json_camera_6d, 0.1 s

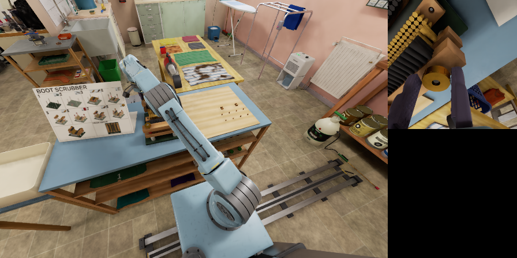R -303 -185 805, 0 62 78, -96 -22 17, 39. Base. Head -19 52. Camera 665, 0 -62 -78
{"arm": {"position": [-0.303, -0.185, 0.805], "rotation": [-0.275, 0.754, -0.597, -0.962, -0.216, 0.170], "gripper": 0.039}, "base": [0.000, 0.000, 0.000], "head": [-0.328, 0.901]}

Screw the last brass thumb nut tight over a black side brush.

{"arm": {"position": [-0.304, -0.180, 0.800], "rotation": [0.123, 0.778, -0.616, -0.992, 0.096, -0.077], "gripper": 0.039}, "base": [0.000, 0.000, 0.000], "head": [-0.329, 0.900]}
